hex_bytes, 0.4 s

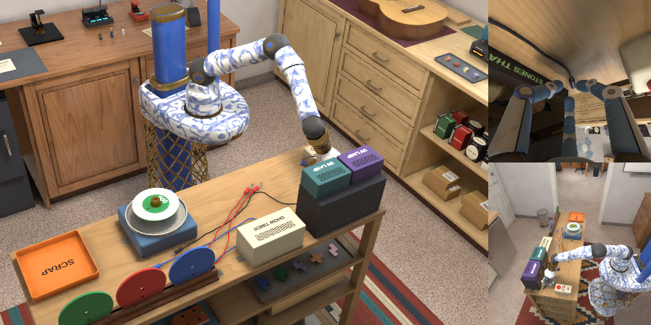R 409 1344 1517, 48 87 -6, 53 -23 81, 25, tips 0 -20 146, 17 10 146, -18 10 146. Base. Camera 1385, 3 64 76, 100 -5 0

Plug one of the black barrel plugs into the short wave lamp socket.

8307FF8E97EB8077D8D34800800800800800800800800800800800800
